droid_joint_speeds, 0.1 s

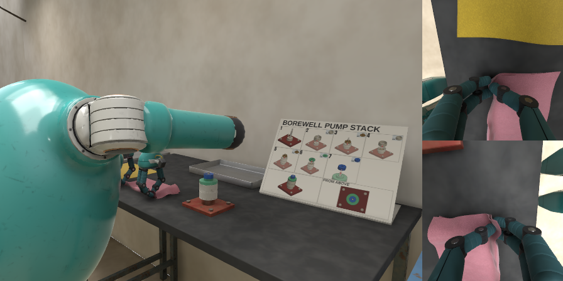R joints 99 26 -74 111 82 -91 -72, 338 58 22, 1 0 -100, -100 5 -1, 0, tips 0 -3 141, 12 9 144, -12 6 144. L joints 80 86 -66 137 -93 79 68, 344 256 23, 0 0 -100, 100 -4 0, 0, tips 0 3 143, 12 -11 145, -12 -6 145. Torso joints 438. Base. Camera -230 -763 356, 71 68 -15, 69 -72 1

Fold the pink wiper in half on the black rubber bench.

[0.00, 0.00, 0.00, 0.00, 0.00, 0.00, 0.00, 1.00, 0.000, 0.000, 0.000, 0.000, 0.000, 0.000, 0.000, 0.000, 0.000, 0.01, -0.02, 0.00, -0.02, 0.03, 0.04, -0.01, 1.00, 0.000, 0.000, 0.000, 0.000, 0.000, 0.000, 0.000, 0.000, 0.000, 0.000, 0.000, 0.000, 0.00]
